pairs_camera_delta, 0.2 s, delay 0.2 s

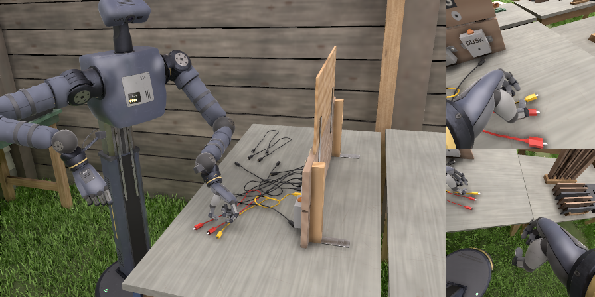R -371 161 1329, 11 67 73, 61 54 -58, 13, tips 18 27 106, 17 67 108, 6 43 74, -10 40 66, -21 39 60. L -5 256 1447, -18 98 -6, -93 -15 34, 13, tips 17 -27 106, 17 -66 107, 6 -44 75, -10 -40 66, -22 -39 60. Base. Camera 828, -5 -92 -38

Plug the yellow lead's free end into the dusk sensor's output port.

R: position x=+0 y=+0 z=+0 grip=-1 thumb thumb_x=+0 thumb_y=+0 thumb_z=+0 index index_x=+0 index_y=+0 index_z=+0 middle middle_x=+0 middle_y=+0 middle_z=+0 ring ring_x=+0 ring_y=+0 ring_z=+0 little little_x=+0 little_y=+0 little_z=+0 | L: position x=+0 y=+9 z=+2 rotation rx=-1.7 ry=-0.2 rz=-1.3 grip=+1 thumb thumb_x=+0 thumb_y=+1 thumb_z=+0 index index_x=+0 index_y=-1 index_z=+0 middle middle_x=+0 middle_y=+0 middle_z=+0 ring ring_x=+0 ring_y=+0 ring_z=+0 little little_x=+0 little_y=+0 little_z=+0 | base forward=+0 left=+0 turn_left=+0.0
